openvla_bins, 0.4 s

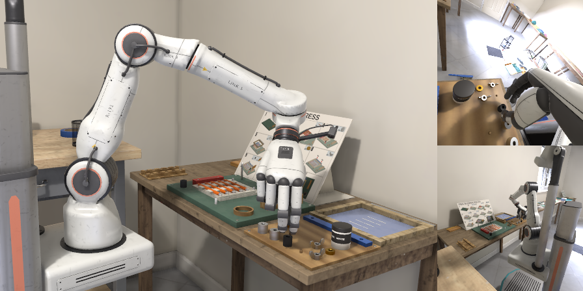R 167 182 1119, -3 98 20, -20 19 -96, 30, tips 21 41 176, 34 92 178, 9 92 178, -14 57 94, -30 55 84. Base. Camera 455, 3 -98 -20

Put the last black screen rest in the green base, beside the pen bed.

127 137 131 128 128 128 56 128 128 128 128 128 128 128 128 128 128 128 128 128 128 128 128 128 128
